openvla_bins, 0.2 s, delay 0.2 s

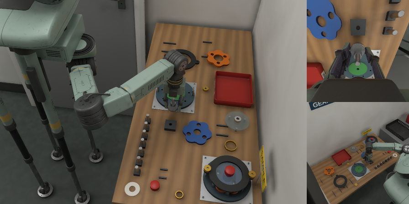R 82 13 1391, 0 66 75, -99 -12 10, 41. Base. Camera 1140, 0 -65 -76

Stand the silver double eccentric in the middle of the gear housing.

133 104 150 128 128 128 64 128 128 128
